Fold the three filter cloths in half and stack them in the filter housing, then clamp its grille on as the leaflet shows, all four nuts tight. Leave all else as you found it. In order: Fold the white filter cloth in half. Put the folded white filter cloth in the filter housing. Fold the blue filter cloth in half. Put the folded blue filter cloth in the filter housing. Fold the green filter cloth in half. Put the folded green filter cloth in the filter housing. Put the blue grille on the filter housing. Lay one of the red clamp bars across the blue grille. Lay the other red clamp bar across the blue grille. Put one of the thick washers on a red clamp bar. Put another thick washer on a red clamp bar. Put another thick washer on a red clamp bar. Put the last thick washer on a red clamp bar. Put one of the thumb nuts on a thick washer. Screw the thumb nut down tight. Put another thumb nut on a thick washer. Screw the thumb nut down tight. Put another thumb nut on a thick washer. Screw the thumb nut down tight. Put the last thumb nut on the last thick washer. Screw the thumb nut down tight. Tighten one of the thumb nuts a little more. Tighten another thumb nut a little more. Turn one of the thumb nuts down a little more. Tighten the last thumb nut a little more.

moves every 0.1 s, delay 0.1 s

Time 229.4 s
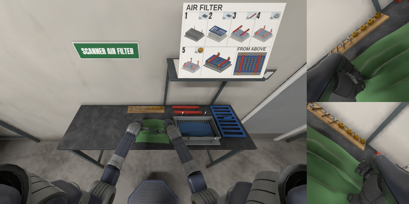C549 R522697353497599514498486599050t515511625i521577626m504577625r487577622l473580609e547640246 L474698354503600506501506400000t516468624i520454624m504454625r487453622l472451609e449640250 E500549

Rt501512499
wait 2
Rt499503499
Rt499501499
Rt499499500
R501500499500500500500t499504500i500495500m500497500r500496500l500497500
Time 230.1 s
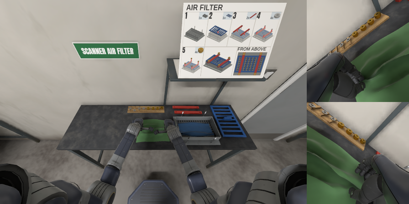C549 R522698353497599514499486599039t516522624i521577626m504577625r487577622l473580609e547640245 L474698353503600506501506400000t516468624i520454624m504454625r487453622l472451609e449640250 E500549

R501500499498500500500t499503501m500496501r500495500l500496500
R501500499496500500500i500494500m500496501r500495500
R500501500496500500500t499503500i500494500m500495500r500495500l500496500
R500501500496500500500t499504500i500494500m500494500r500495500l500496500
R501500499495500501500i500494500m499494500r500495500l500496500
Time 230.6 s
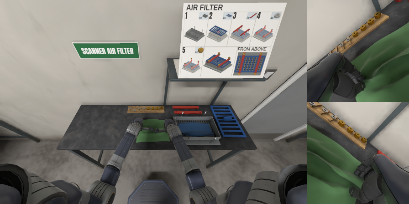C549 R522698353497600509499491600029t516525625i521569626m505571626r487570622l473574609e546640247 L474698353503600506501506400000t516468624i520454624m504454625r487453622l472451609e449640250 E500549

R501500500496500501500t499504500i500494500m499495500r500495500l500496500
R500500500498500500500t499505500i500494500m500494500r500495500l500495500
Ri500494500m500494500r500495500l500495500
Rt500505500i500494500m500494500r500495500l500495500
Rt500506500i500494500m500494500r500495500l500495500
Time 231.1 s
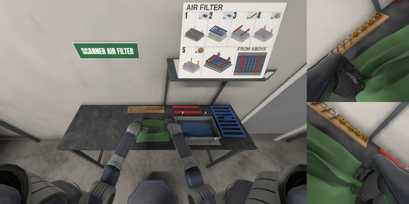C549 R523698353496600504499496600013t515531625i521559626m504561626r487561622l473566609e545639249 L474698353503600506501506400000t516468624i520454624m504454625r487453622l472451609e449640250 E500549

Rt500506500i500493500m500494500r500495500l500494500
Rt500506499i500493499m500494499r500495500l500494500
Rt500506499i500492498m500493499r500495500l500494500
Rt500506499i500493498m500494499r500494500l500494500
Rt500506499m500494499r500494500l500494500
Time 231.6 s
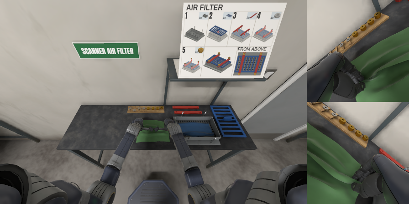C549 R523698353496600504499496600001t515536625i521553626m504553626r487553622l472557610e545639249 L474698353503600506501506400000t516468624i520454624m504454625r487453622l472451609e449640250 E500549

Rt500503499i499498499r500494500l500493500
Rt501510497i499494498m501496498l500494500
Rt501516495i499490497m501495498
Rt502520493i499488496m501494497
hold
